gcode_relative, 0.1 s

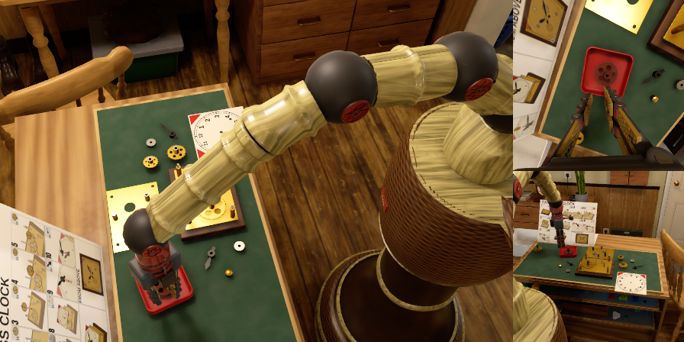R 724 258 86, 0 0 -100, -76 -65 0, 25. Base. Camera 557 718 1220, -3 -57 -82, -100 1 3

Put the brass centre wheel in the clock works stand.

G91 G1 X-4.2 Y21.9 Z0.2
